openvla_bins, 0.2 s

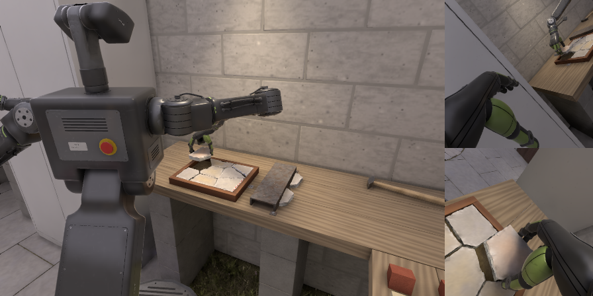R -97 20 1223, 3 92 39, -98 -6 21, 77, tips 15 0 125, 24 94 126, 6 89 125, -10 42 56, -22 42 51. L -750 -114 1091, 43 70 57, -75 63 -20, 96, tips 15 12 123, 21 -106 124, 4 -106 125, -13 -107 122, -28 -104 102. Base. Camera 603, -2 -91 -41

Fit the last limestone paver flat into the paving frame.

126 141 135 128 125 126 164 128 128 128 128 128 128 128 128 128 128 128 128 128 128 128 128 128 128 128 128 128 255 128 128 128 128 128 128 128 128 128 128 128 128 128 128 128 128 128 128
